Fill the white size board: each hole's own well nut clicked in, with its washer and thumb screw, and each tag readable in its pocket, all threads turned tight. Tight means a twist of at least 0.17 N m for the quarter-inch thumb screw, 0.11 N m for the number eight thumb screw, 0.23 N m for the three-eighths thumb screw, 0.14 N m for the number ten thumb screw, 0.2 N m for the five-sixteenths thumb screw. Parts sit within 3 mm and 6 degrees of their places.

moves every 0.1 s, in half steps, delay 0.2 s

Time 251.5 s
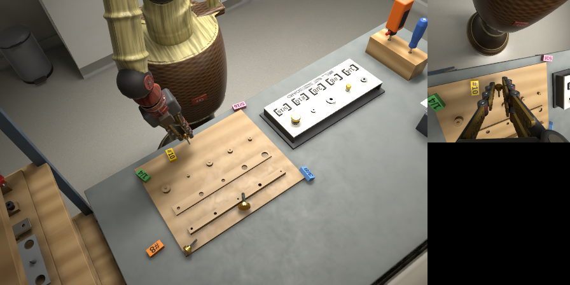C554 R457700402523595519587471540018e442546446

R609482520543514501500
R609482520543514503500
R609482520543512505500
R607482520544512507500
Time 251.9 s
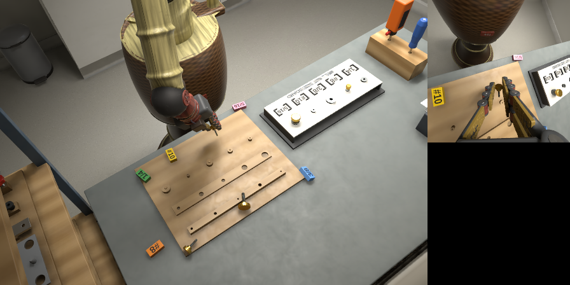C554 R478697406524587544591464522018e453551436

R607482520544512507500
R607482520542510507500
R609482518542510509500
R607482518542508511500
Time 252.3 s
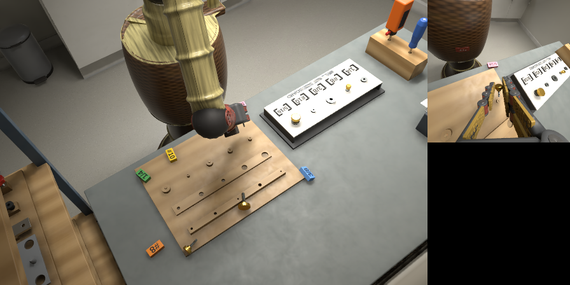C554 R500693409522572566594467504018e465561426

R607482518542508511500
R607486518542506511500
R607488518543504513500
R603494519541504513500
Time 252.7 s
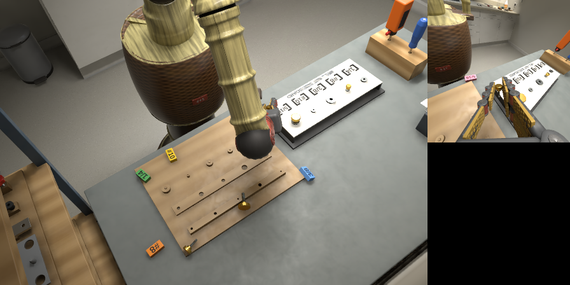C554 R522690413520553583597476492018e479573418

R596500516539504514500
R584504514534502510500
R567512511528502509500
R550514510521502506500
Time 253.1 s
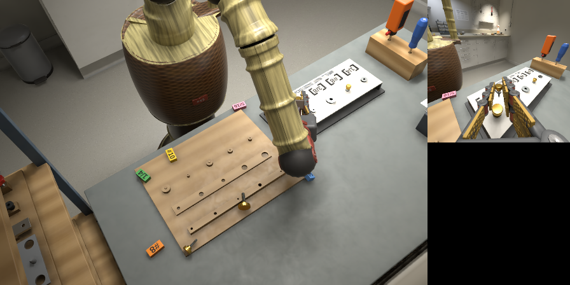C554 R543690417516531594599491486018e494591413

R532516507515502504500
R517514505508502501500
R507510503
R500508502
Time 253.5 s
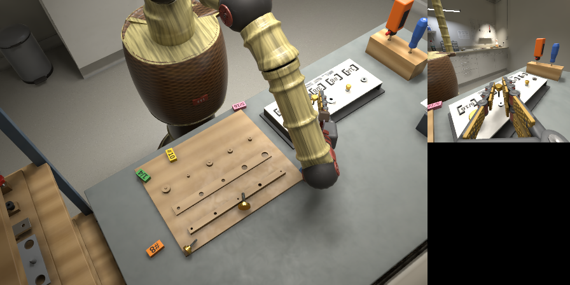C554 R554693419514517598599499486018e502605412

hold
hold
Re508508486
hold
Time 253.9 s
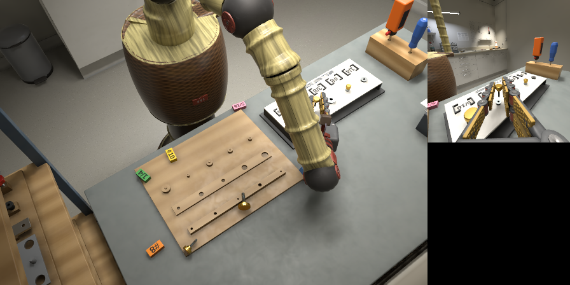C554 R555695419515515598599500485018e503608411

hold
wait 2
R496496501
R494496501
hold
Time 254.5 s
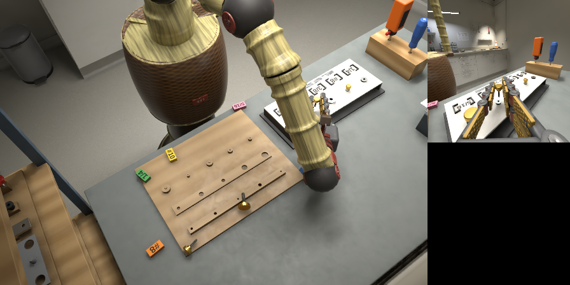C554 R555695419515515598599499485018e503607411

R494496501
hold
hold
hold
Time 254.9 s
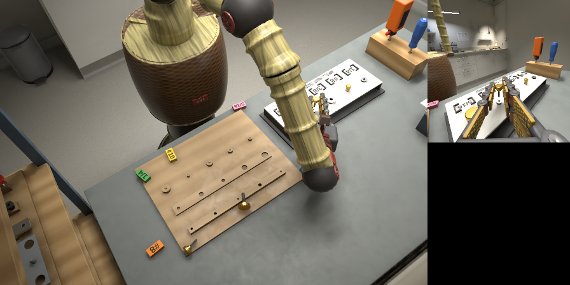C554 R554695419515515598599499485018e503607411

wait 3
R496500501
R496506501502500498500
R496510499
R498512498502502498500
R498508500502502498500
R496506503
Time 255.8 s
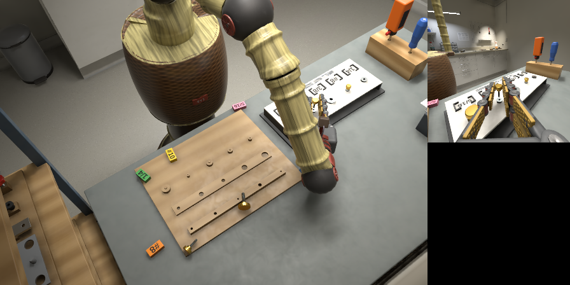C554 R554697419515514598599499485018e503609410

R496506503
R496508501
R496510501
R498508500
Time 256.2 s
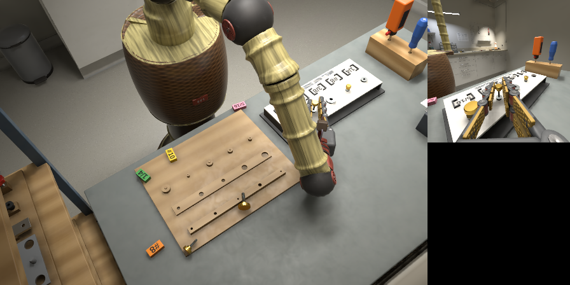C554 R554699418516513598599498484018e503611410

R498504500
hold
hold
R496496503
